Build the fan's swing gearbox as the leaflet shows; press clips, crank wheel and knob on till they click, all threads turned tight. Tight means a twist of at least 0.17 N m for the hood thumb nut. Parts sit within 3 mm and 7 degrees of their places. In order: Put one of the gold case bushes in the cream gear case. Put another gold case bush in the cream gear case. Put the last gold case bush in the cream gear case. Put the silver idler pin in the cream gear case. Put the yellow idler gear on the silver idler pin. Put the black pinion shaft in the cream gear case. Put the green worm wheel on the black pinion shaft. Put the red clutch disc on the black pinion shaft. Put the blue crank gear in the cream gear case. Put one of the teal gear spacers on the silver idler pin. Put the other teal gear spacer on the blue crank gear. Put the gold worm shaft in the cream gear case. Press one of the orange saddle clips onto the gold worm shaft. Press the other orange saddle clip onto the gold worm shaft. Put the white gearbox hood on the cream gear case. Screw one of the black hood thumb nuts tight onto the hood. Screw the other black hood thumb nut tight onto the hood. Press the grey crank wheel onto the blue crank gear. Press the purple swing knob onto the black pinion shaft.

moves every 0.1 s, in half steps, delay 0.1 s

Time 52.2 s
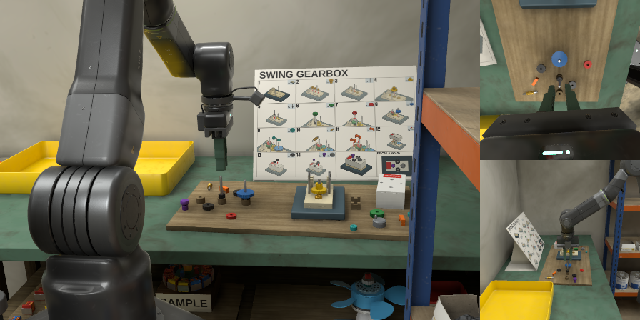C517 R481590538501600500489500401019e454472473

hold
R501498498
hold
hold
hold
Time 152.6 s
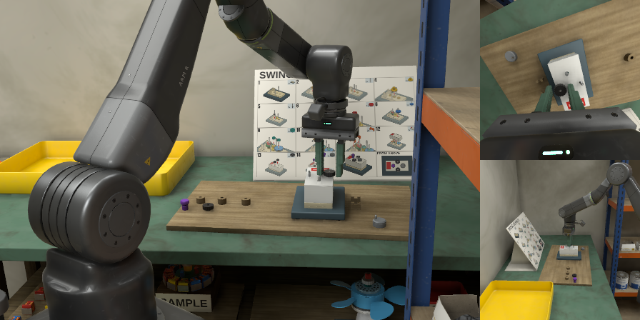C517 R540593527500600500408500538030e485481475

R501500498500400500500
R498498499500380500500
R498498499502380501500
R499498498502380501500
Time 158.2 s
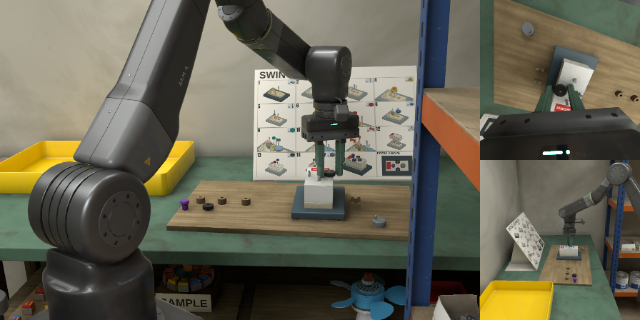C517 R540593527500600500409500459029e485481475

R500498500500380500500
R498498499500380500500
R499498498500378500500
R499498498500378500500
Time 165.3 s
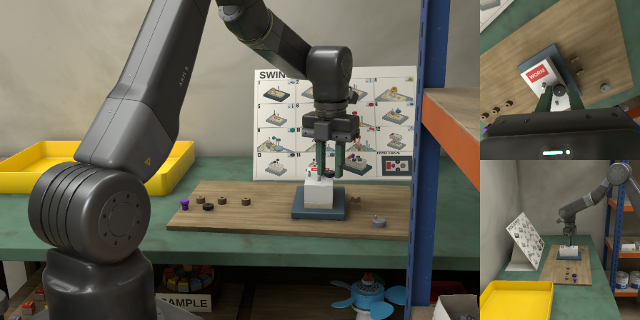C517 R540593527500600500593500462029e485482475

R499498498500390500500
R499498498500390500500
R498498499500388500500
R500498500502388501500
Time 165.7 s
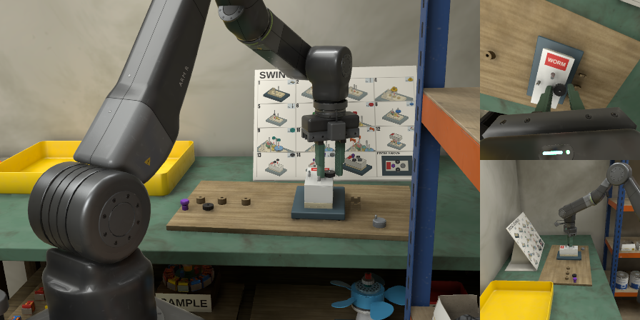C517 R540593527500600500590500543029e485482475

R501498498502388501500
R499500498500388500500
R498500499501388498484
R498498499501388498500
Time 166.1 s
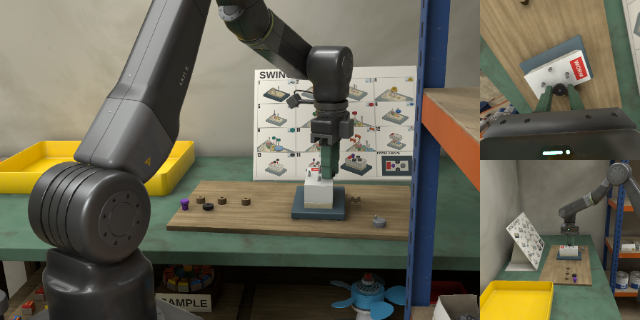C517 R540593527500600500529500596029e485482475

R499498498500404500500
R499498498500482500500
R501498498500568500500
R501498498500610500500
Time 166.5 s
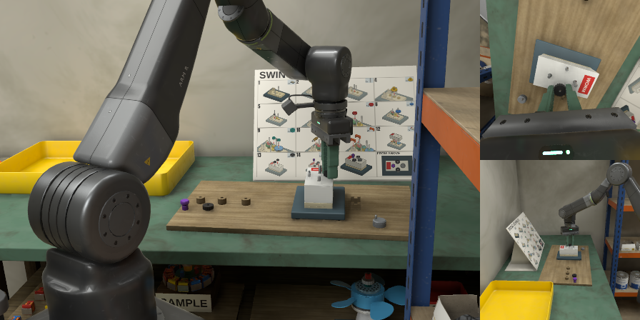C517 R540593527500600500493500600022e485482475

R501498498500616500500
R501498498500616500500
R500498500500618500500
R500498500500618500500
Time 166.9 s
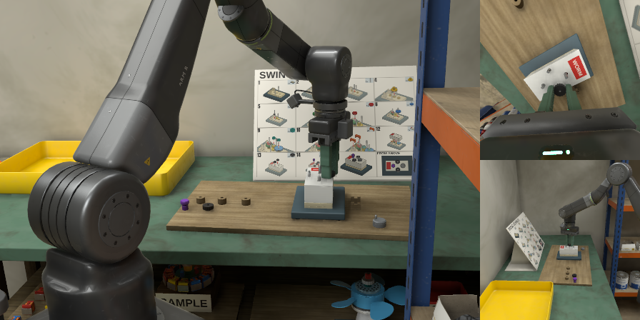C517 R540593527500600500571500570022e485482475

R500498500500616500500
R500498500500616500500
R500498500500618500500
R500498500500618500500
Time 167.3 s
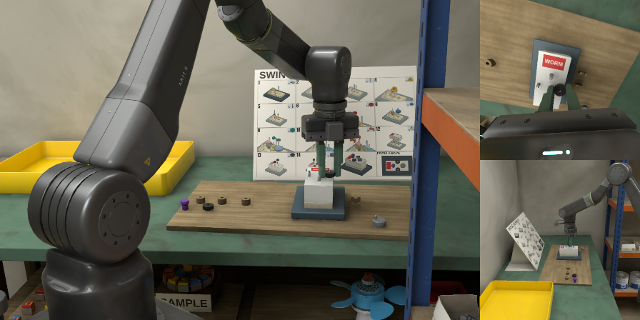C517 R540593527500600500600500491022e485482475

R501498498500616500500
R501498498500616500500
R501498498500618500500
R501498498500618500500
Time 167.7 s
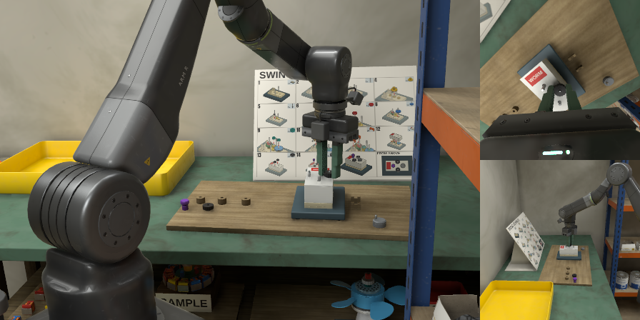C517 R540593527499600500557500418022e485482475

R502498499500616500500
R502498499498616499500
R501498498498618499500
R501498498498618499500
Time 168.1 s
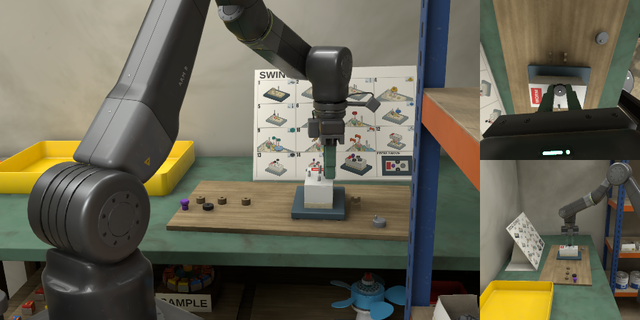C517 R540593527499600500474500403022e485482475

R501498498498618499500
R501498498500618500500
R501498498501618498500
R500498500501620498500
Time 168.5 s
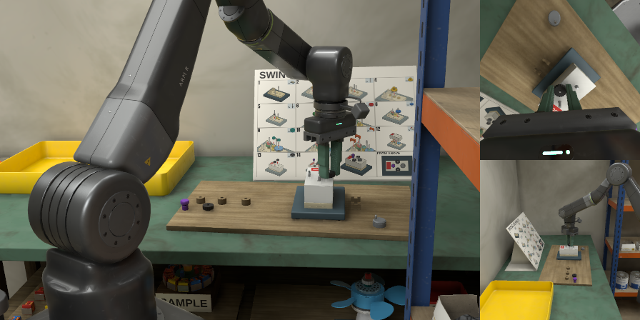C517 R540593527499600500410499456023e485482475

R500498500500612500500
R500498500500572500500
hold
hold
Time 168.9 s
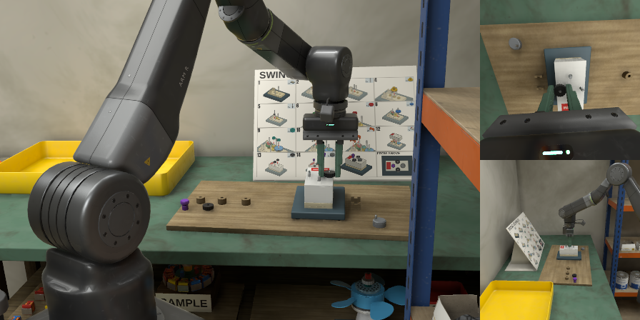C517 R540593527499600500402500518022e485482475

hold
R501498498501524498500
R501498498501542498500
R501498498500532500500
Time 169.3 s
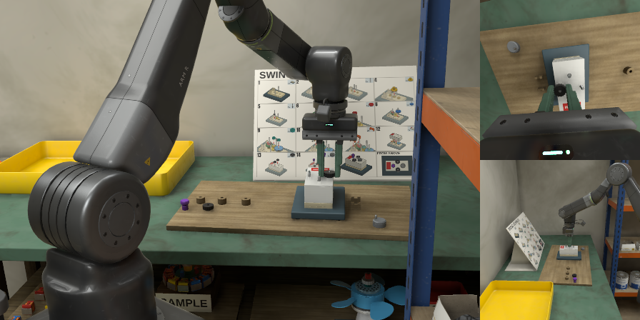C517 R540593527500600500404500529022e485482475

hold
hold
R501498498500502500510
R501498498500502500508
hold
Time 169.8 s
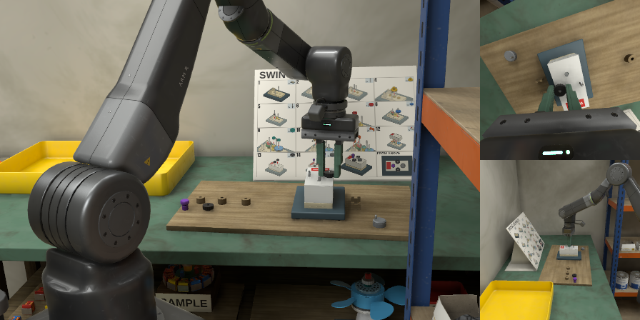C517 R540593527500600500407500537022e485482475

hold
R499496498
R496476499500498500500
R490456499501490498500
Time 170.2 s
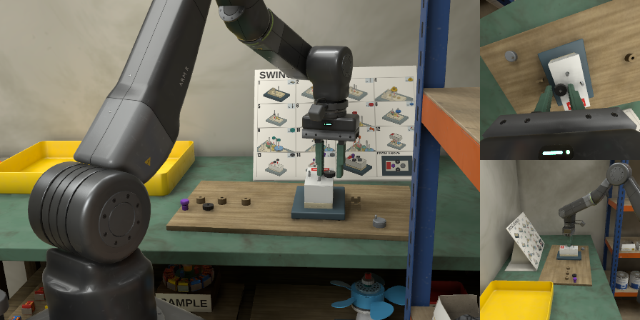C517 R540593527499600499407500538030e484481475

R475460501502474499500
R458480500500456500500
R446498500500442500500
R437510501500432500500
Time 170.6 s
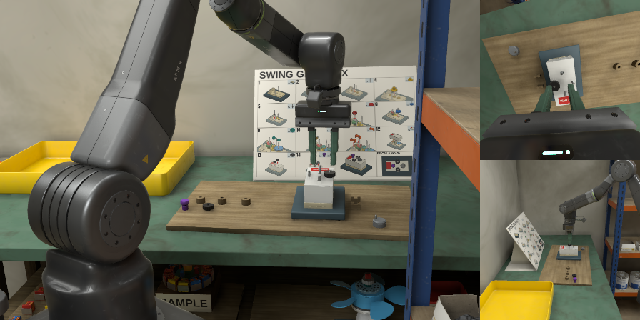C517 R534586528500600500401500514030e479477472

R433514500500428500500
R433514500500426500500
R433514500500426500500
R432514502499426502503
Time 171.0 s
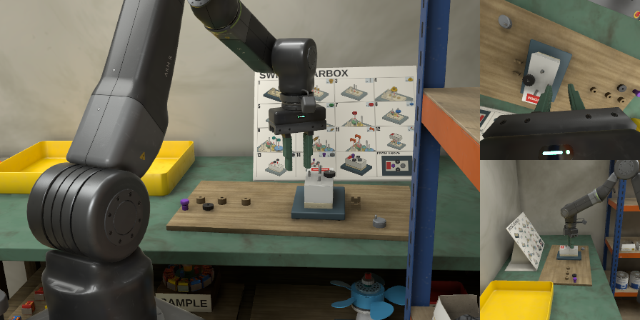C517 R520589528500600500408501461030e472474471

R433514500499428502500
R433514500500428500500
R433514500500426500500
R433514500500426500500
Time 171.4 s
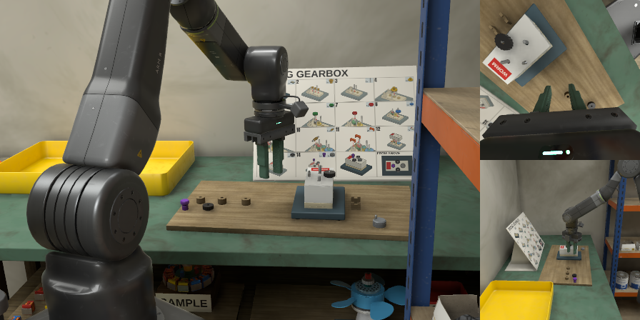C517 R505593529500600500442500419033e465473472

R433514500499428502500
R433514500501428502500
R435514501502426501500
R435512501500428500500
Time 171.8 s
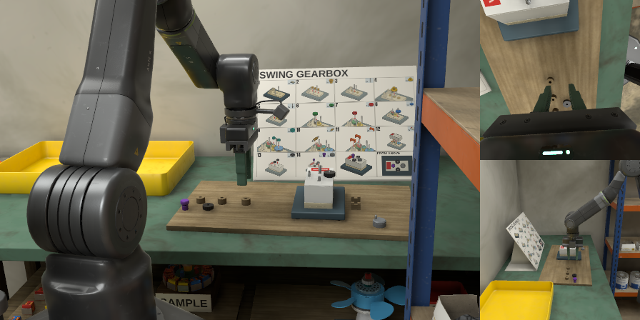C517 R491596529500600500493500400033e458472472

R435512499500430500500
R442512499500434500500
R453514498500446500500
R463518499499460502500
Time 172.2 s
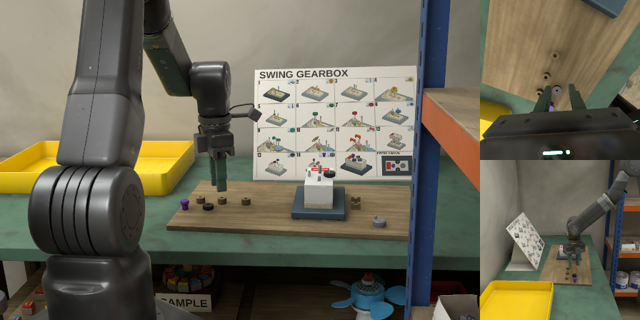C517 R478599530501600500542500409033e453472473

R478522497499478502500
R492524498502492501500
R499516498502498501500
hold
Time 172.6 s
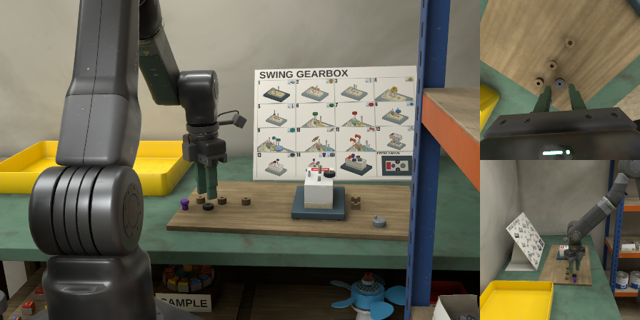C517 R474604530500600500555500417033e452473476

R501498498500500500500
hold
R500500500
R500512500
R500526500
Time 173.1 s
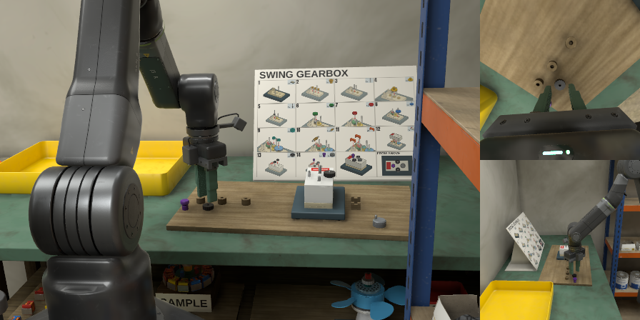C517 R474606530500600500555500417033e452474477

R501528498
R501520498
R501510498
hold
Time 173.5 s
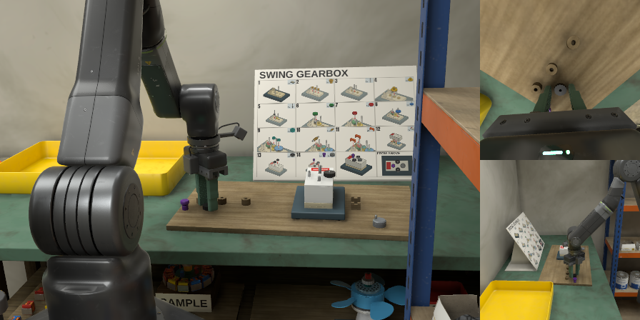C517 R474610530500600500555500417033e452476481

R501498498
R501498498500500500483
hold
hold
hold
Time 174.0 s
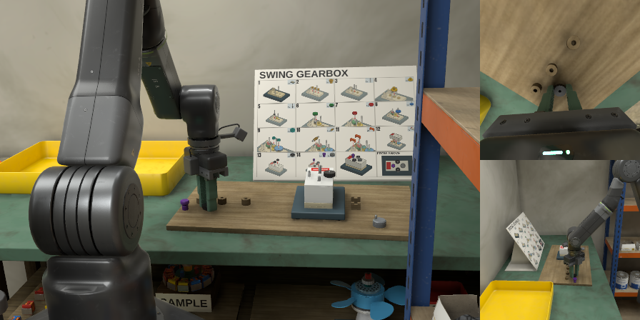C517 R474610530500600500555500417023e452476481

hold
R499498498500500500493
R499498498500500500504
hold
R501498496
hold
R501498498
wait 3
R505486497500492500500
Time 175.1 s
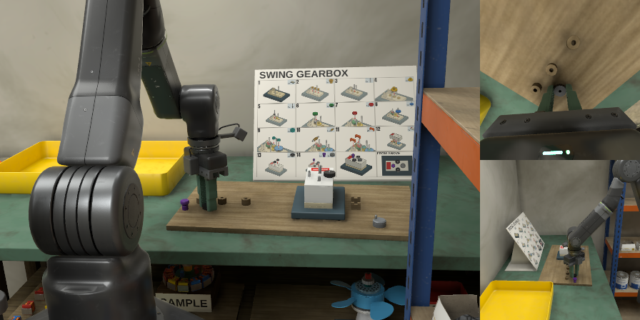C517 R474610530500600500555500417023e452476481

R511476497500482500500
R521474498500464500500
R532480497500446500500
R543480496500428500500
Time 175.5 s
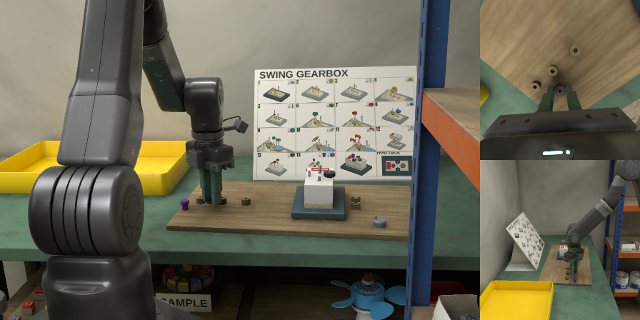C517 R479606530500600500575500434023e454475478

R549476498500416500500
R551474497500412500500
R551474497500410500500
R551476497500408500500
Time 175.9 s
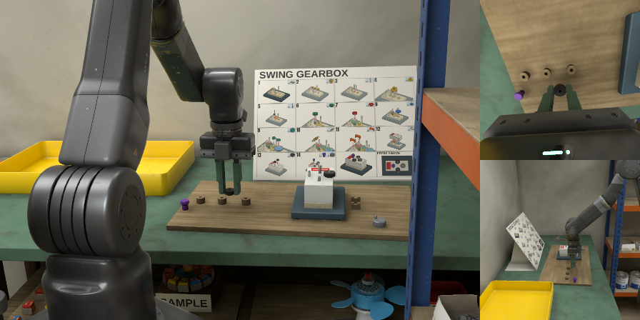C517 R489601530500600499600500492023e459474475

R553474497501408498500
R553474497501408498500
R553474497500408500500
R551476497500408500500
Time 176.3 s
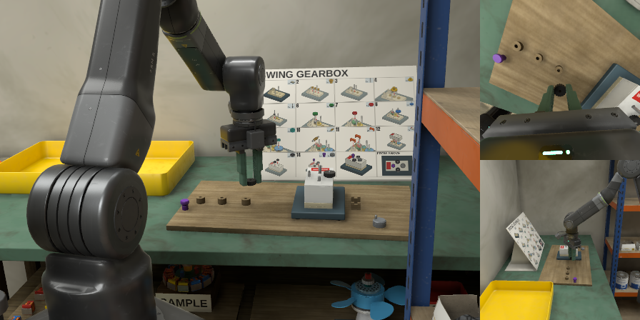C517 R501596530500600500582500557023e464473473

R551476497500408500500
R552474499500408500500
R553474497500408500500
R551474497500408500500
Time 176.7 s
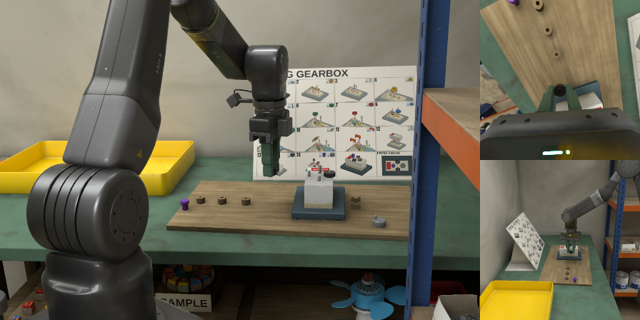C517 R512590530500600500528501596023e469474472

R551474497500408500500
R549476498500412500500
R547478498500416500500
R540480498502426501500
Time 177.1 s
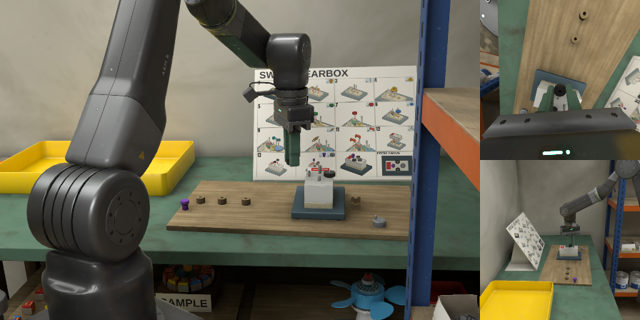C517 R523585529500600499463501593023e474474471

R536484499502438501500
R528494498501450498500
R520504498501464498500
R509514499500480500500
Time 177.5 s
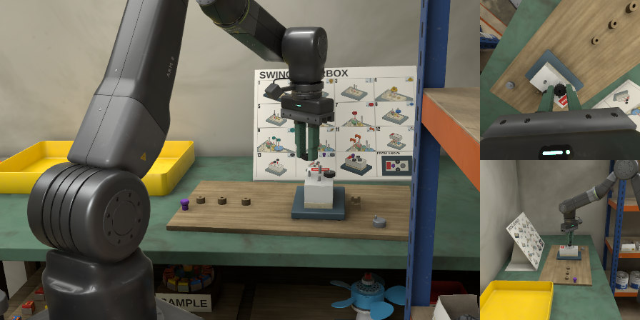C517 R529584529500600500431500573023e477476471

R502520499500492500500
R501514498
R499504498
R499500498
